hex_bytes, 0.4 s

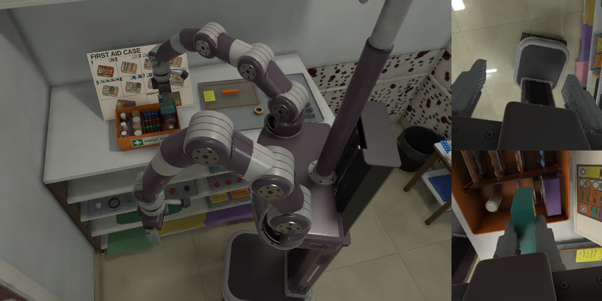R -229 1007 1031, 0 100 -1, -23 1 97, 22. L -180 956 439, 0 100 0, 10 0 99, 94. Base. Camera 1168, 2 80 61, 100 -2 0

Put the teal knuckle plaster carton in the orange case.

7F2806A5880181D800DF1800800800800800800000800800800
